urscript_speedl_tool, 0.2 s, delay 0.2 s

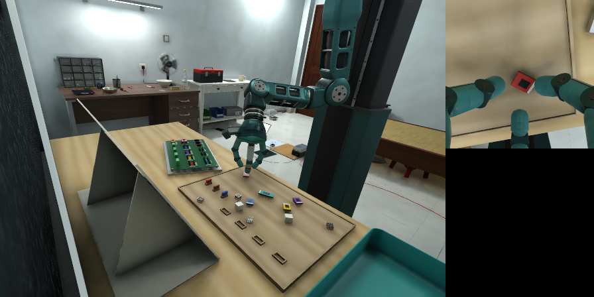R 106 346 677, -1 100 1, 9 -1 100, 34, tips 0 -25 152, 22 13 152, -22 13 152. Base. Camera 400, 3 39 92, 100 -7 0

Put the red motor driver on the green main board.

speedl(in_tool([0.000, 0.000, 0.000, 0.00, 0.00, 0.00]), a=5)
rq_move(197)
set_thumb([0.000, 0.000, 0.000])
set_index([0.000, 0.000, 0.000])
set_middle([0.000, 0.000, 0.000])
set_base([0.000, 0.000, 0.00])
